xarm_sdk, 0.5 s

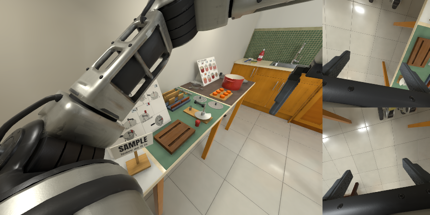R 283 -319 433, 0 0 -100, 0 100 0, 110. L 402 -16 378, 0 0 -100, 0 100 0, 110. Base. Head 48 34. Camera 98 66 505, 55 62 -56, 74 -67 0
right.set_servo_cartesian([282.8, -319.4, 433.2, -180.0, 0.0, -179.9])
right.set_gripper_position(850)
left.set_servo_cartesian([402.2, -16.0, 377.8, -179.8, 0.1, -180.0])
left.set_gripper_position(850)
base.move(0.0, 0.0, 0.0)
head.move(48.0, 34.0)

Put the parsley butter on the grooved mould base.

right.set_servo_cartesian([282.8, -320.2, 432.5, -180.1, 0.0, -179.9])
left.set_servo_cartesian([403.0, -17.2, 377.2, -180.0, 0.0, -180.0])
base.move(-51.1, -3.2, 7.5)
head.move(47.9, 34.0)
